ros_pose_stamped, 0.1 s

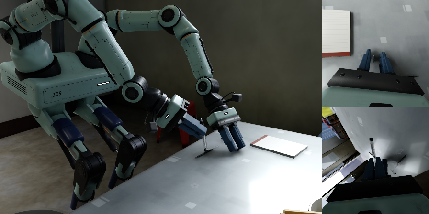R 517 23 109, 64 49 -59, -64 -8 -77, 8. L 554 174 20, 61 -19 -77, -30 -95 0, 28. Camera 965 -635 419, -64 71 -28, 75 66 -5
right_pose: {position: {x: 0.5174, y: 0.0229, z: 0.1094}, orientation: {x: -0.724, y: 0.520, z: -0.133, w: 0.434}}
right_gripper: {position: 0.0081}
left_pose: {position: {x: 0.5540, y: 0.1739, z: 0.0203}, orientation: {x: 0.929, y: -0.144, z: 0.337, w: 0.051}}
left_gripper: {position: 0.0279}

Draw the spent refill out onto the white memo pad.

right_gripper: {position: 0.0000}
left_pose: {position: {x: 0.5541, y: 0.1739, z: 0.0229}, orientation: {x: 0.929, y: -0.145, z: 0.338, w: 0.051}}
